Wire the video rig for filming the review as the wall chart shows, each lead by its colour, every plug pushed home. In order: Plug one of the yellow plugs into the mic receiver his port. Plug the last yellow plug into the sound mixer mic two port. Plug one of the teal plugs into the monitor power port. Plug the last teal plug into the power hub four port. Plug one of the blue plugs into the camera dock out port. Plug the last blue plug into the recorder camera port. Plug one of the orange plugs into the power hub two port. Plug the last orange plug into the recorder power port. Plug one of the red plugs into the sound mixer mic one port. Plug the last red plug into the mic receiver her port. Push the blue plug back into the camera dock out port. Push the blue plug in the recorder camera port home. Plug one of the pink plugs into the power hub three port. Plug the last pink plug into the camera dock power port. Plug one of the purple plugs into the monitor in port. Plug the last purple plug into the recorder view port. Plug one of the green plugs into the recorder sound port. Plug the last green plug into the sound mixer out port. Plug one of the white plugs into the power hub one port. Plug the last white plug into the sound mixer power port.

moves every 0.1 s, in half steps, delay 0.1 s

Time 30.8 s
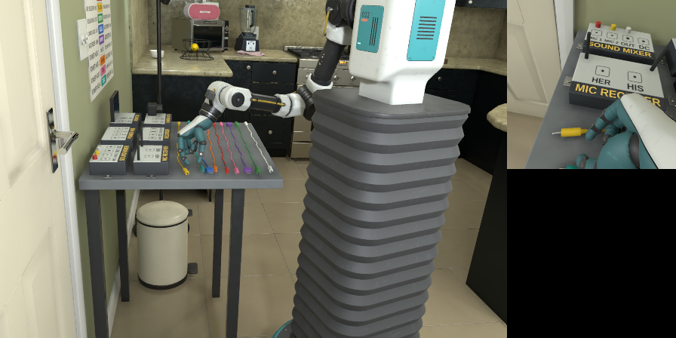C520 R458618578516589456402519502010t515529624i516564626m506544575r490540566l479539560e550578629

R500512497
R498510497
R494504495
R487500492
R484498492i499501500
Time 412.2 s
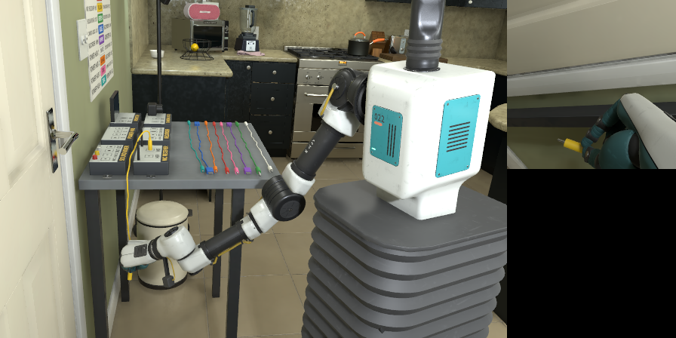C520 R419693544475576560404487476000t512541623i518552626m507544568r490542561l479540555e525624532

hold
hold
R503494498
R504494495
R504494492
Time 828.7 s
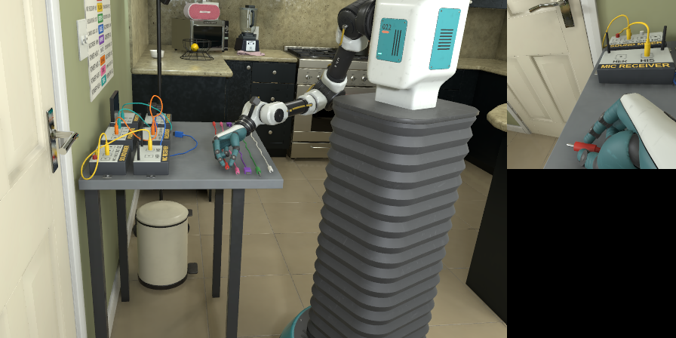C520 R484618579510568428401500486001t516535624i516557625m507544565r490542558l478541552e569576664

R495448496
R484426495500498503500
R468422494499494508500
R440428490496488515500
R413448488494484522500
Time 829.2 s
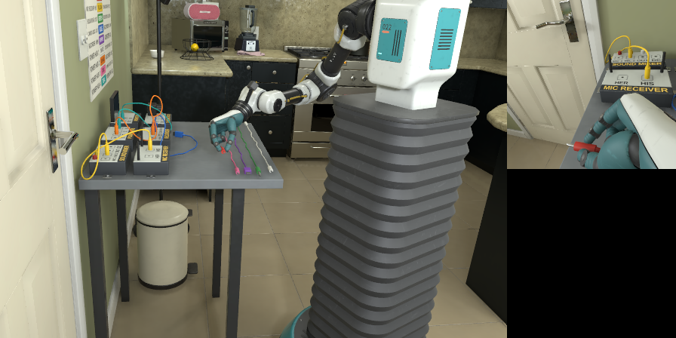C520 R479604578509568428401496483001t516535624i516557625m507544565r490542558l478541552e561570670

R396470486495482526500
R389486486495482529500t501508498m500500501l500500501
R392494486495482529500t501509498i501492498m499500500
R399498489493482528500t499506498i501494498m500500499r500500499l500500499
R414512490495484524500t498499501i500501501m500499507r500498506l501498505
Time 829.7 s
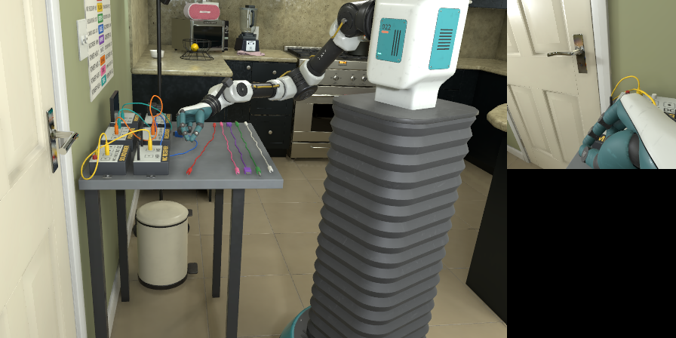C520 R453599575506566425409473469000t517541623i517553624m506544566r490542558l478541553e543569662

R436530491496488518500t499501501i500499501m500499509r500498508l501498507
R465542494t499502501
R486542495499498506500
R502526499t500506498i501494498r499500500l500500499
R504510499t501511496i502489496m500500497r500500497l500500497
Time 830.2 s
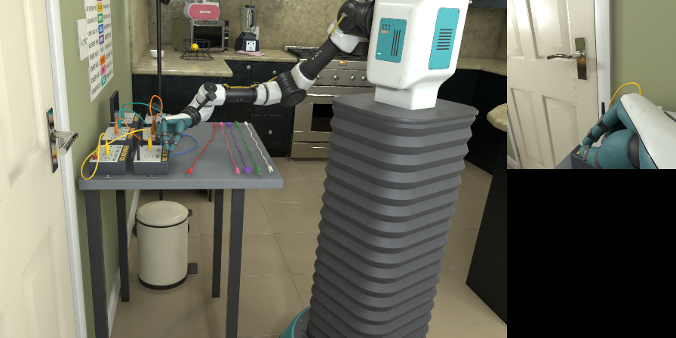C520 R442607574505564424415463464000t515540625i516553626m506543574r490540566l479539560e533571649

Rt500505498i501495498l501500497
Rm500500497r500500497l501500497
R503486498t500503499i500496499l500500499
R504464499500502497500t500498500i499502500m500500501r500500501l500500501
R507438500501506494500t500490500i499509500m500500503r500500502
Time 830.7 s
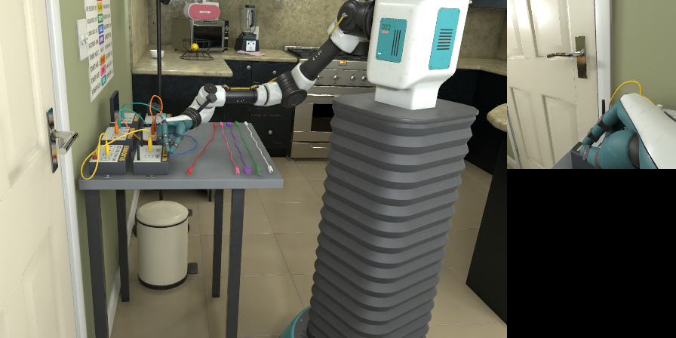C520 R442607574504565424415463464000t515541624i516553626m506543571r490540562l479539556e533572649

R513416500501510492500t500489500i499512500m500500503r500500502l500500502
R523414498502514486500t500491500m500500502r500500502l500500502
R532424499504520482500r500500502
R538448497503524478500l500500501
R542474496502526476500
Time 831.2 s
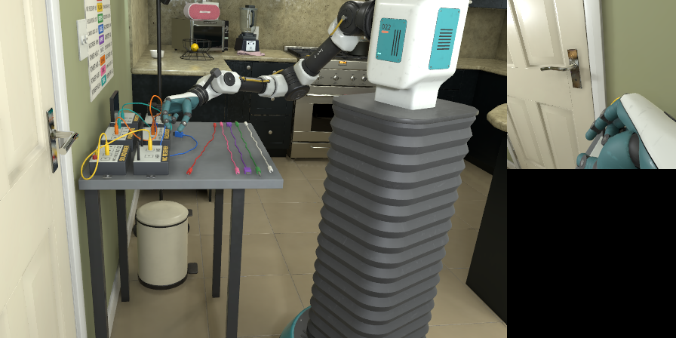C520 R446589574502566425407473473009t515530624i516564626m506543574r490540566l479539559e536568658

R545500496502528473500
R546524498502528473500
R544544499503526475500
R537568499503522480500
R526584498502516486500
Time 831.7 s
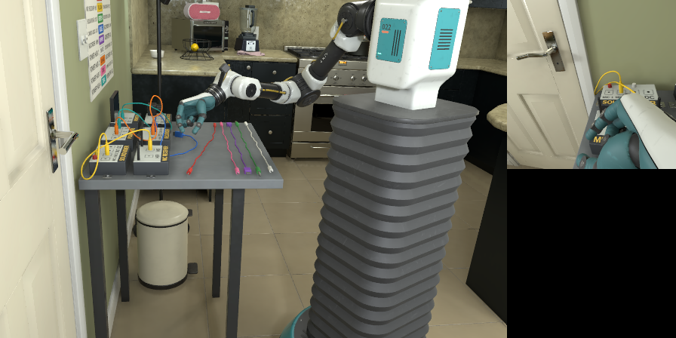C520 R457594574500568426400494495010t515529624i516564626m506543574r490540566l478539559e546573658

R514590499501508492500
R506578498502502496500
R502562499
R500544497
R502522499
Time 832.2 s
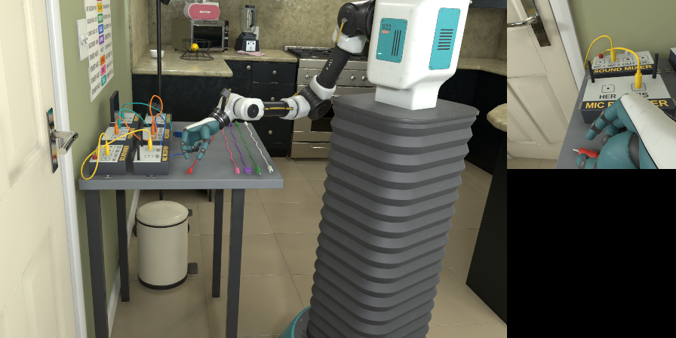C520 R459613574500568427400500500010t515529624i516564626m506543574r490540566l478539559e555582649

R502504499
R502498499
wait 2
R496506495500502500500
R493516490
R492522489
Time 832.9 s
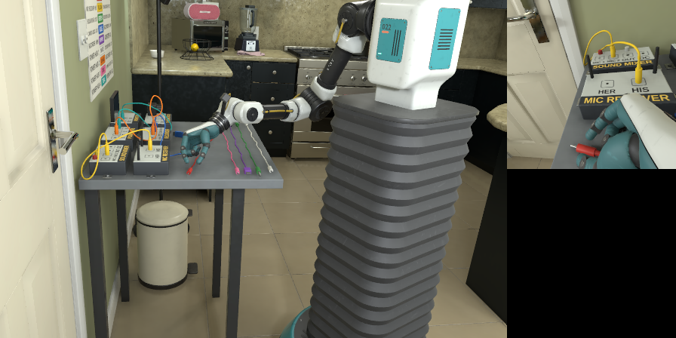C520 R459616574499568427400500501010t515529624i516564626m506543574r490540566l478539559e555584646

R493520490500502500500
R496516495
R500512497
R502508499
R502508499
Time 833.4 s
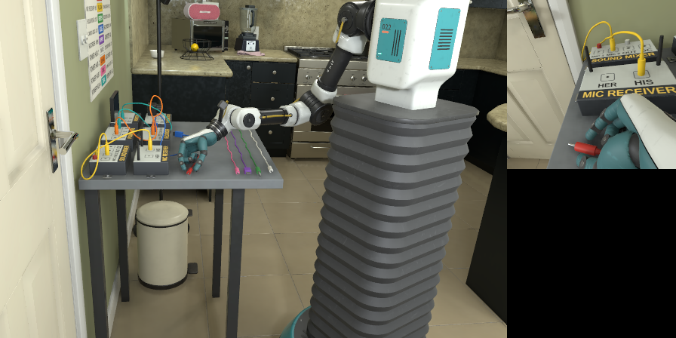C520 R457621573499568427400500502010t515529624i516564626m506543574r490540566l478539559e556585643

R502506499
R502504499500500500500
hold
Ri499500500
Rt498500500
Rt499505500i500495500
hold
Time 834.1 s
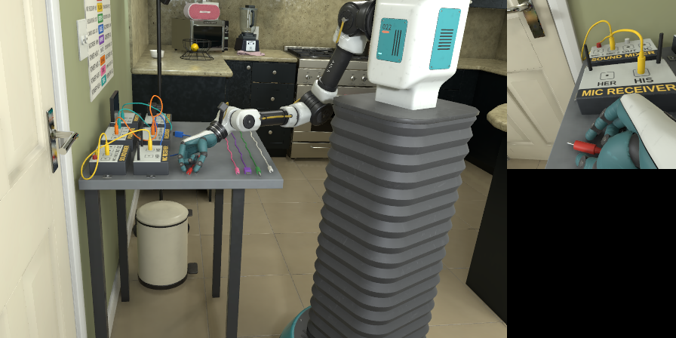C520 R457622573498568426400500502010t516529624i515564626m506543574r490540566l478539559e556585643

Rt499505500i501494500
Rt499505500i501493500
Ri500494500
Rt499501499i500497499
Rt499506498i501493497m500500499r500500499
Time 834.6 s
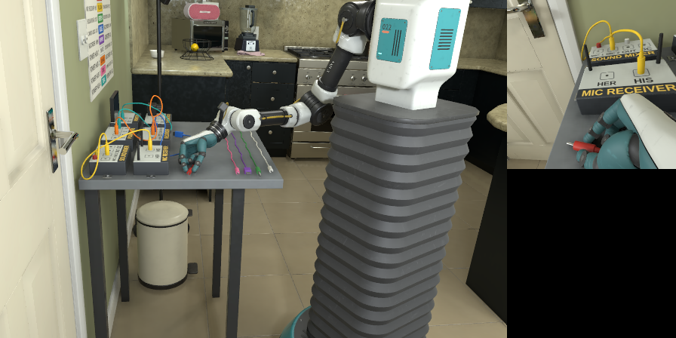C520 R457622573498568426400500502002t517534625i516558627m506543574r490540566l478539559e556585643

Rt500511496i502488495m500500497r500500497l501500497
Rt500514496i502486495
Ri501488495m500500497r500500497
Rt499513496m500500497r500500497l501500498
R502498499m500500497r500500497l501501498
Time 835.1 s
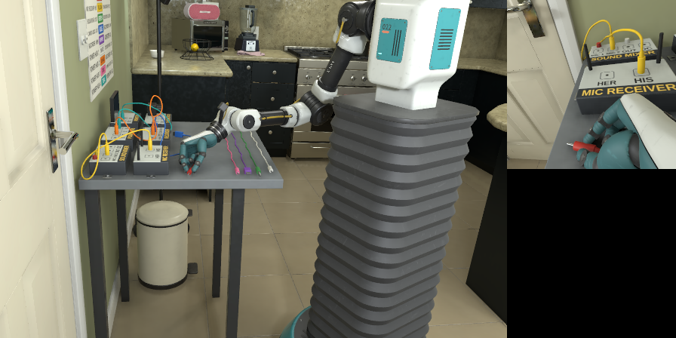C520 R457622573498568427400500502000t517535624i516556625m506544571r490540563l479539556e556585642

R502494499i502488496m500500497r500500497l500500498
R502490499m500500497r500500497l500500498
R502484499t500510497i502490497m500500497l500500498
R502480499t500506498i501494498m500500497r500501498l500501498
R503482500t500503499m500501498l500501499
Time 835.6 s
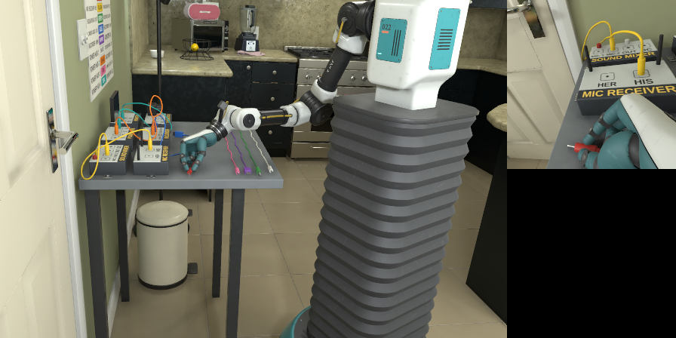C520 R457620573498568427400500502000t516539623i517552624m506544566r490540559l479539553e556585643

R502486499i500498500r499502500l500501500
Rt499497501i499503501m500500503r499501502l500500502
Rt499501501i500499501m500499510r500499508l500499507
Ri500498501
Rt500499501i500499501
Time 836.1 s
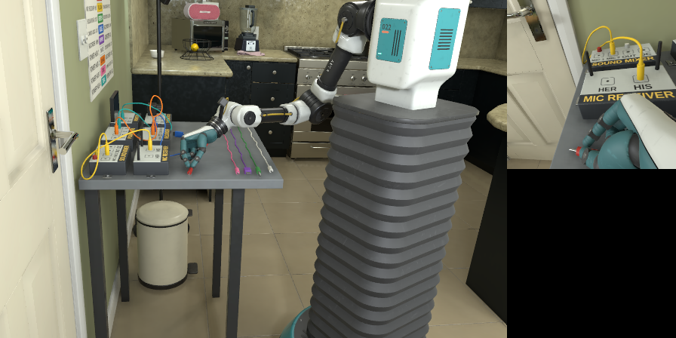C520 R457618573499568427400500502000t515538624i516553625m506544569r490541561l479540555e555585644

R504494499t500490500i498512499
R510488503
R512484506
R512482506i499504500
R508486504
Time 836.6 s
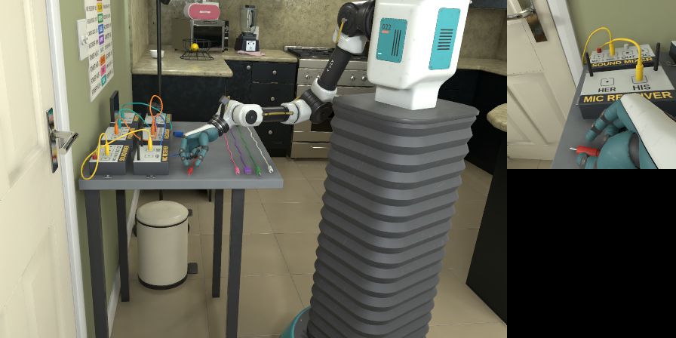C520 R459617574498568427400500502009t515530624i515563625m506544574r490540566l478539559e556584646

R503492500500498500500
hold
R500498497
hold
hold
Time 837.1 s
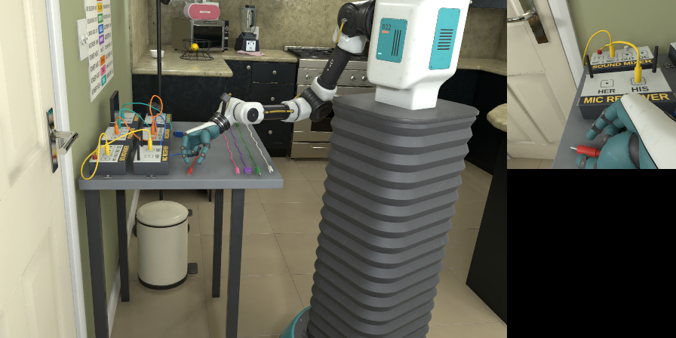C520 R459615574499568427400500501010t515529624i515564625m506544574r490540566l479539559e556583648

hold
hold
R503498500
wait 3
R495508494500496500500
R490518490500492500500
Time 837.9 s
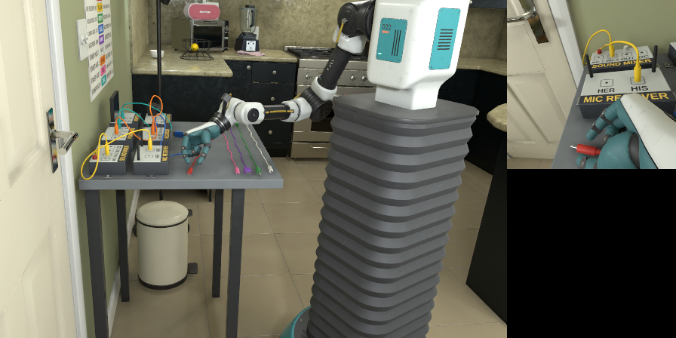C520 R460615574499568427400500501010t515529624i515564625m506544574r490540566l479539559e556583648

R488520491500492500500
R492516493
R498514497
R500510497
R502508499
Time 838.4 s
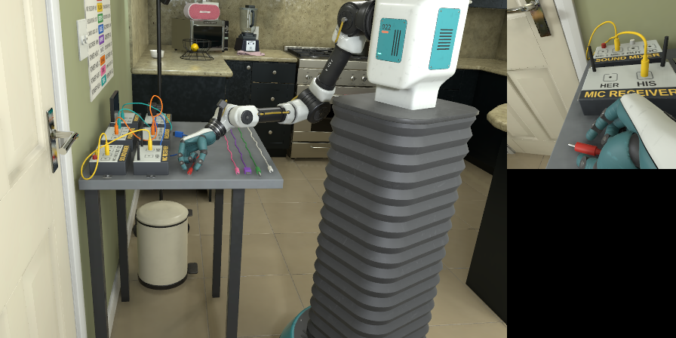C520 R458621573503568427400500497010t515529624i515564625m506544574r490540566l479539559e554584645

R502508499
hold
hold
Rt499504500i500496500
hold
Rt499505500i500495500
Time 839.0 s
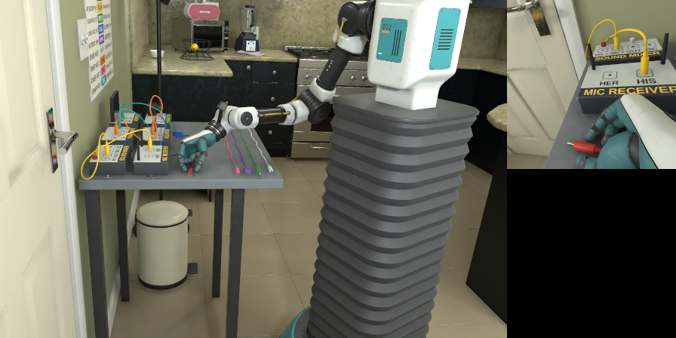C520 R458622573502568426400500497009t516530624i515564625m506544574r490540566l479539559e554584644

Rt499504500i501495500
Rt499504500i501495500
Rt499504500i501495500
Rt499503499i500497499
Rt499507497i501492497m500500498r500501499l500500499
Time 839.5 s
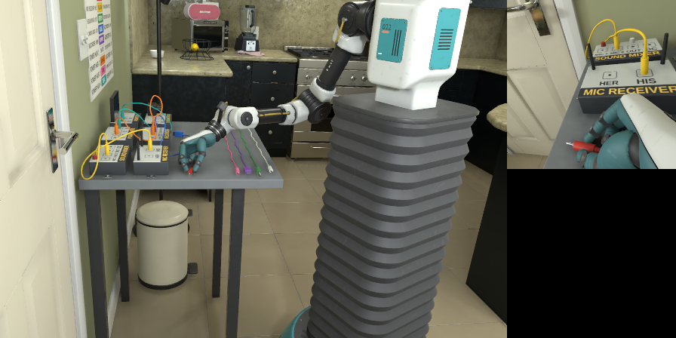C520 R458622573502568427400500497002t517534625i516558626m506544574r490540566l479539559e554584644

Rt500512495i502488495m500500497r500500497l501500497
Rt500513495i502488495m500500497
Rt500513496m500500497r500500497l501501497
Rm500500497r500500497l500500498
Rm500500497r500500497l500500498
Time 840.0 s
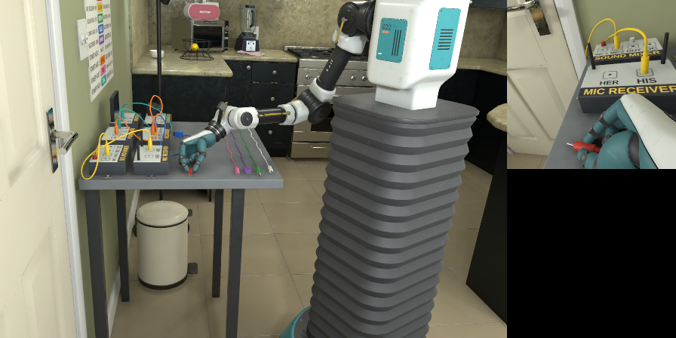C520 R458622573502568427400500497000t517535624i516557625m506544571r490540562l479540556e554584644

R502498499m500500497r500500497l500500498
R502492499
R502488499m500500497r500501497l500501498
R502484499t500508498i501492498m500500497l500501498
R502482499t500505499i500496499m500500497
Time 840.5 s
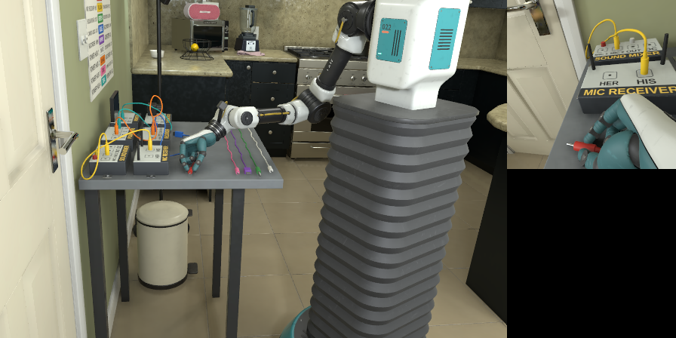C520 R458621573502568427400500497000t516536624i516557625m507544567r491540558l479540553e554584645

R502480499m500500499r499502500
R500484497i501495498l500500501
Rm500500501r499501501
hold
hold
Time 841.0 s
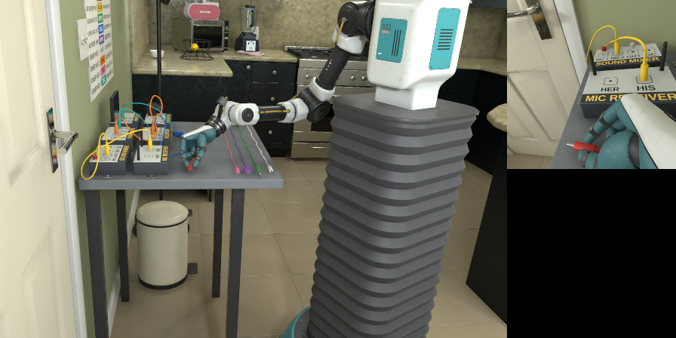C520 R458618573502568427400500497001t515535624i516557625m507544565r490542558l478541552e553583646

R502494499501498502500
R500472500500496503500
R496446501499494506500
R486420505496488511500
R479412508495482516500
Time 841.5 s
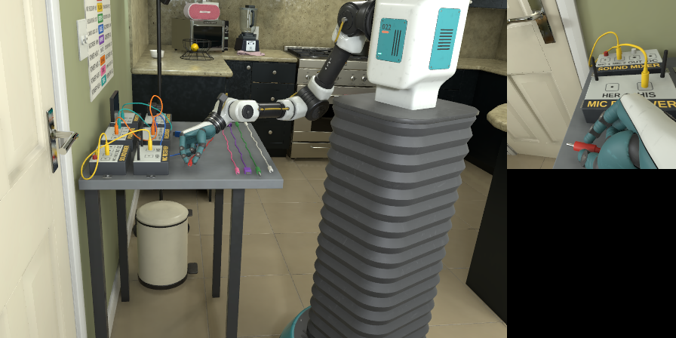C520 R457613573503568427400498495001t515535624i516557625m507544565r489542558l478541553e552582648

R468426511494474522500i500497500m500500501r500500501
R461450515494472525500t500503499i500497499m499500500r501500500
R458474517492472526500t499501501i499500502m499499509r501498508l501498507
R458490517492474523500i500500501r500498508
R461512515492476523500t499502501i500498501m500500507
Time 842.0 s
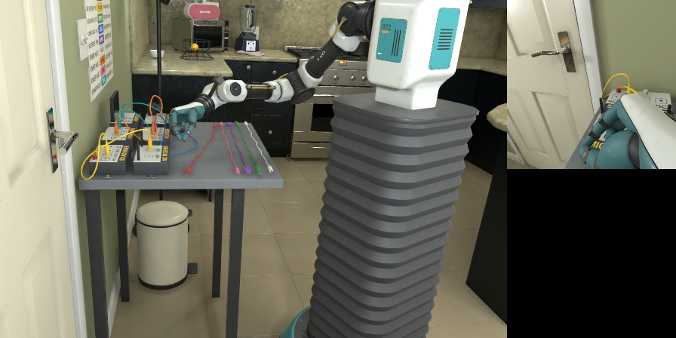C520 R449599576506565424405480475000t515540624i516553625m506544568r490541560l479540554e540570659

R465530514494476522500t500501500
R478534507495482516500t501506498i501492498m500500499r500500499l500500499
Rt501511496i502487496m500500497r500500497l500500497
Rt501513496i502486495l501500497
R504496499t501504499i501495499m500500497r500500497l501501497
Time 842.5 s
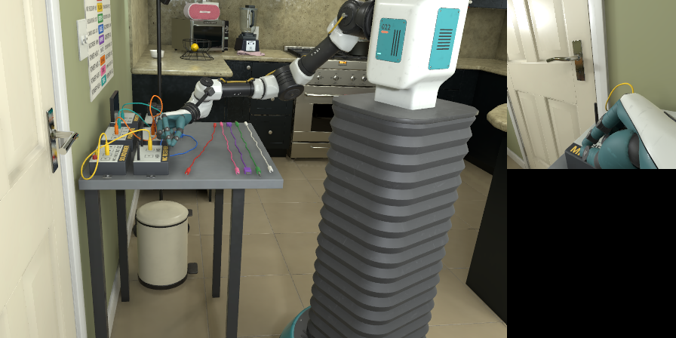C520 R441604579509562422414465462000t515541624i517551625m506543573r490540565l479539558e531567653

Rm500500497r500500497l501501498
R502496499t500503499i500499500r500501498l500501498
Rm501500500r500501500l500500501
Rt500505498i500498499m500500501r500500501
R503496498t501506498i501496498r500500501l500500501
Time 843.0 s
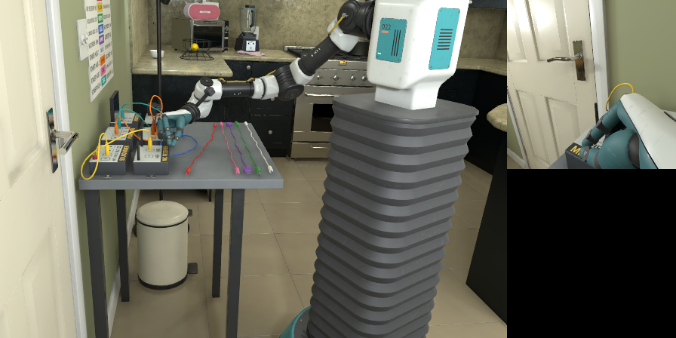C520 R442604579509562422414465462000t514540625i517552626m506543569r490541561l479540555e531567653

R503478498t501503499i501498499
R504454499t501495500i500506501m500500502r500500502l500500502
R506428498500504497500t500489500i498512501m500500504l500499503
R513412498502508493500t500488500i498512500r500500502
R524424492503514488500r500500502
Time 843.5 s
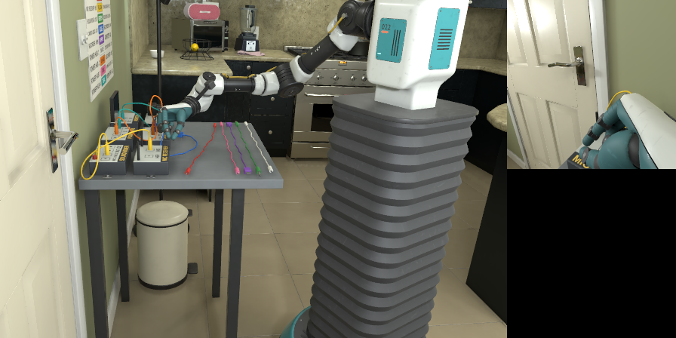C520 R442597579509562422414466463000t515536624i516557626m506543572r490540564l479540558e531565657

R533450487506520481500
R541480484506526478500t500499500
R542498483505530476500
R544514485505532476500
R542526486506530475500
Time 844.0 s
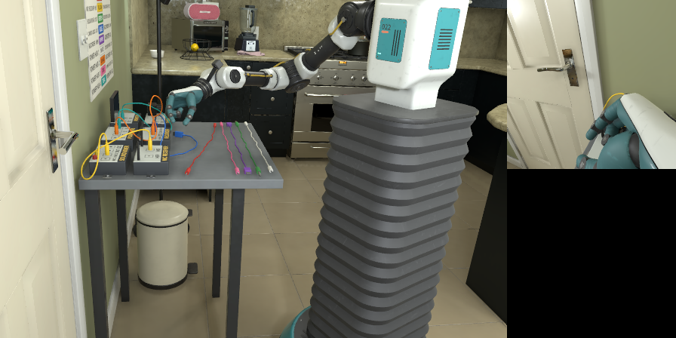C520 R449587577505565424405481477011t515528624i515565626m506544574r490540566l478539559e538563664

R539544485508528477500
R532570489506524481500t500501500
R523586490503518488500
R514590495501510492500
R505580496
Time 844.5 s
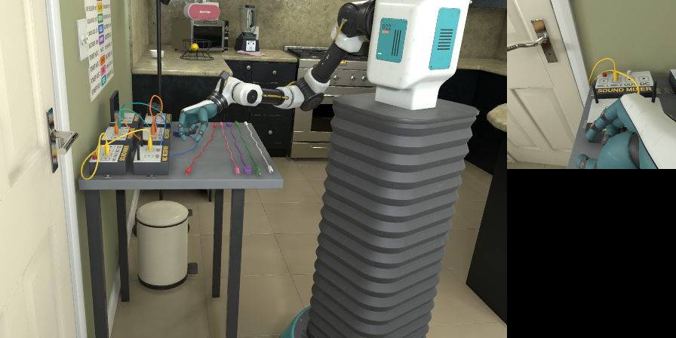C520 R458601575500568426400498499011t515529624i515565626m506544574r490540566l478539559e550578655

R502564499
R502542499
R502518499
hold
hold
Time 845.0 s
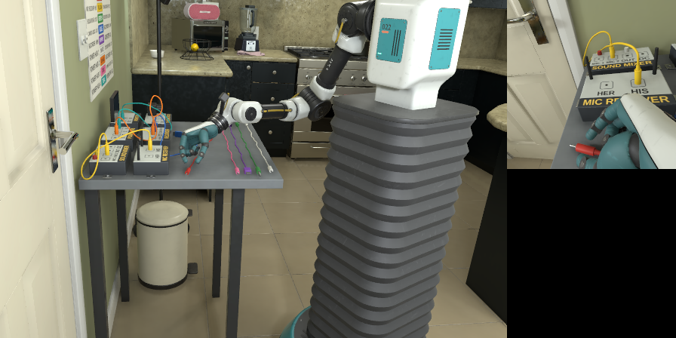C520 R458615574500568426400500500010t515529624i515565626m506544574r490540566l478539559e555583648

hold
R495508494
R491518492503500500500
R490522490
R494518492
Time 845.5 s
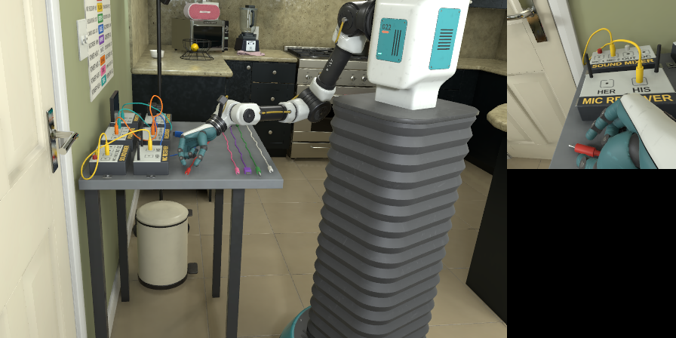C520 R457618574500568427400500500010t515529624i515565626m506544574r490540566l478539559e554584646

R496514495
R500510497
R502510499
R502508499
hold
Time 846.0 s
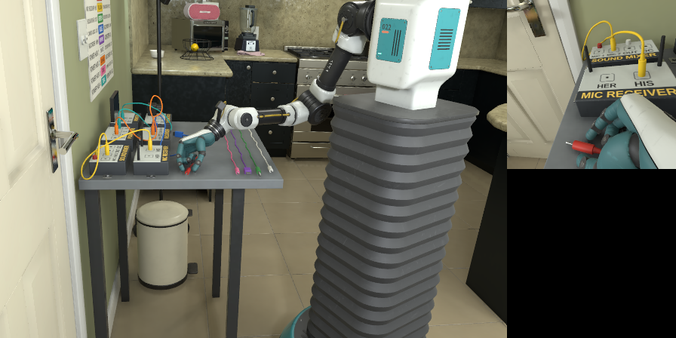C520 R456621573500569427400500500010t515529624i515565626m506544574r490540566l478539559e554585643

hold
Rt499504500i500495500
hold
Rt499504500i500494500
Rt499504500i500494500
Rt499504500i501494500
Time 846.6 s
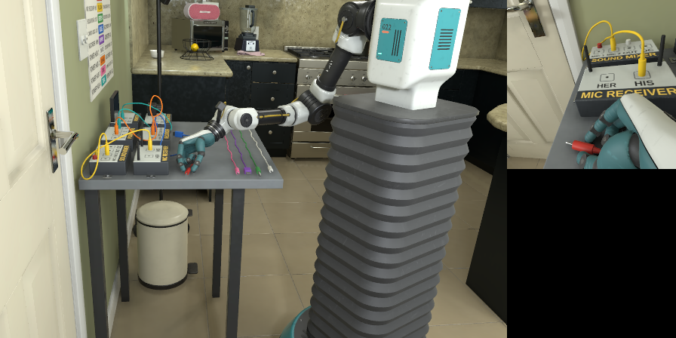C520 R456622573499568427400500500005t516532624i515560626m506544574r490540566l478539559e554585643

Rt499504500i501493499
Rt500503499i501495498
Rt500507498i502492497m500500498r500500498l500500499
Rt500511496i502488496m500500497r500500497l501500497
Rm500500497
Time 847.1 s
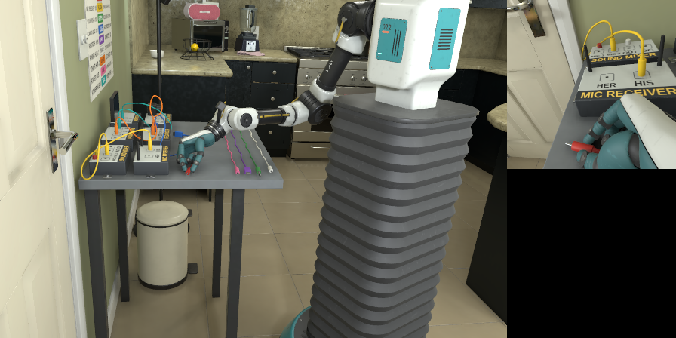C520 R456622573500569427400500500001t516534625i516556626m506544574r490540565l478539559e554585643

R502500499t499512496m500500497r500500497l501501497
Rm500500497r500500497
Rt500511497m500500497l500500498
R502498499m500500497r500500497l500500498
R502496496
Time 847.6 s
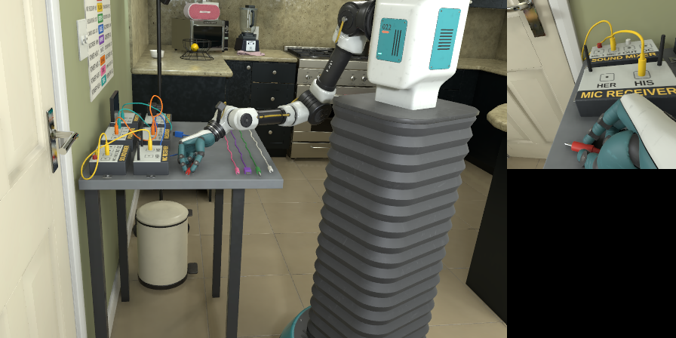C520 R456622573500568427400500500000t516535624i516556626m506544568r490540560l479540554e554585643

R502496486500498500500m500500497r500501497l500501498
R502496473500496500500t500508497i501492497m500500497l500501498
R502496466500494500500t500505498i500495498m500501498r499501499l500501499
R503496465500492500500m500501500r499501501l500500501
R503496465500492500500m500500502
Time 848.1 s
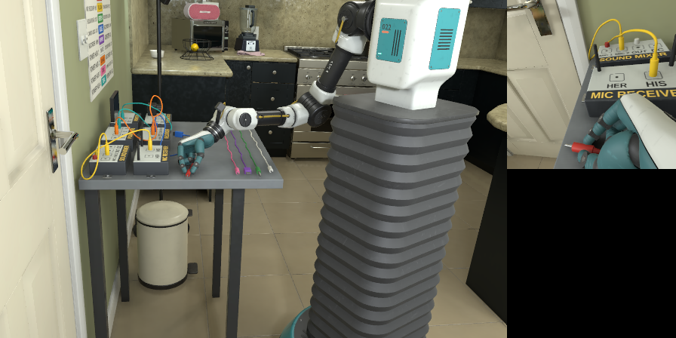C520 R456621568502569427400500497002t515534624i516556626m506545564r490541558l478541552e553586638

R503496465500492500500t501506499r500500502
R503496465500494500500
R503498468500494500500
R505498466501494502500
R504498469500494500500
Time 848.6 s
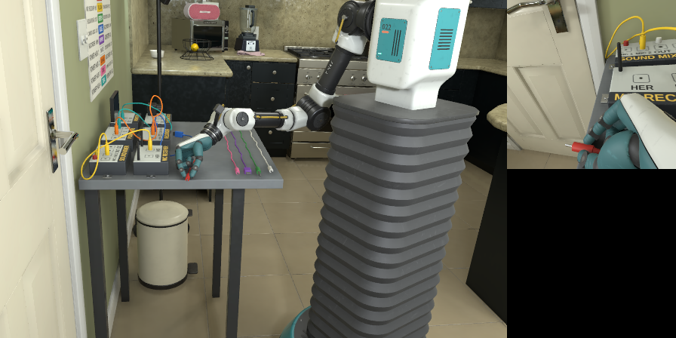C520 R457621560506568427400500492001t516534624i516556626m506544566r490541559l478541553e552587632

R502496479500496500500
R501496492
hold
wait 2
Rt501504499i501496499m500500501l500500501
Rt500501500i500499500
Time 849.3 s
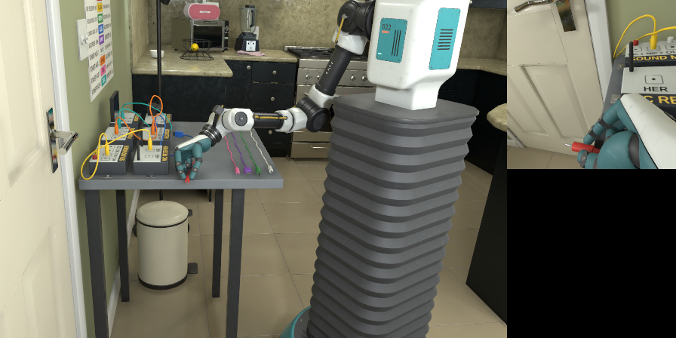C520 R457621557508569428401500489001t516534625i516556626m506544566r490541559l478541553e552588628

Rt500499500i500501500m500500499l500500499
Rt500497500i500503500m500500499l500500499
Rt500497500
hold
Rt500501500i499503500m500499503r500500502l500500502
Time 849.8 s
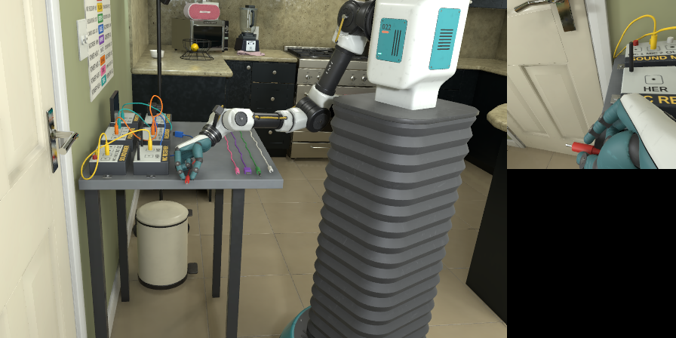C520 R457621557508569428401500489005t516531625i516559626m506544566r490541559l478540553e552588628

Rm500499505r500500503
Rm500500505r500500503l501498503
Rm500500504l501498503
Rr500500502l501499504
R502498499m500500502r500500502
